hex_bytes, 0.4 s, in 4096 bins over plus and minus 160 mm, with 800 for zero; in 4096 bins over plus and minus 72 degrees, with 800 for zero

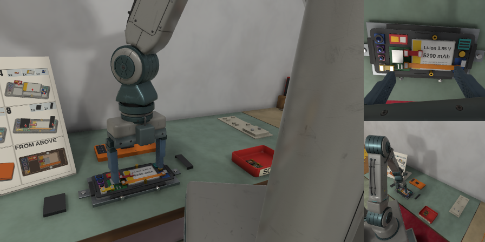R -81 274 432, 1 100 0, 81 -1 59, 95. Base. Camera 325, 2 34 94, 100 -5 0

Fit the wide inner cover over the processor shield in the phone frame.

8FC4437AA8037F83B76ED800800800
